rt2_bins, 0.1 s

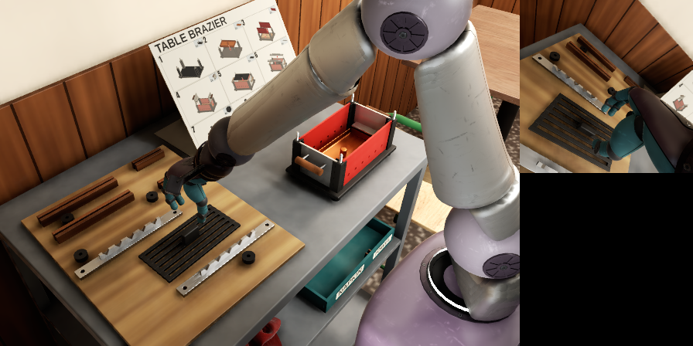R 523 171 95, -1 0 -100, 100 8 -1, 50, tips 15 14 124, 24 79 125, 6 79 125, -10 40 66, -21 39 60. Base. Camera -28 526 738, 54 -53 -65, -71 -71 0

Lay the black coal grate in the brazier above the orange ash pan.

0 128 128 127 128 128 128 122 128 128 128 128 128 128 128 128 128 128 128 128 128 128 128 128 128 128
